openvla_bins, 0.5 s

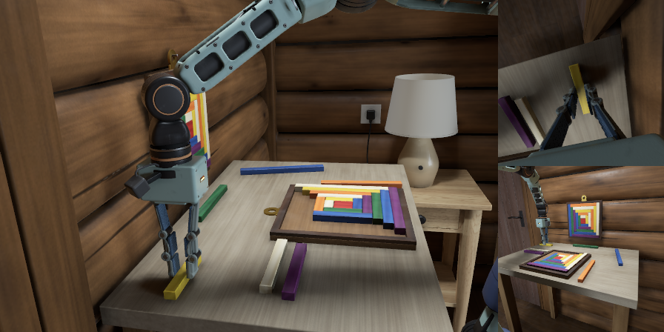R -112 164 729, 5 95 30, -97 -3 24, 19. Base. Camera 403, -5 -95 -30

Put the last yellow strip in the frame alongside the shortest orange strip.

130 111 127 128 128 127 25 128 128 128
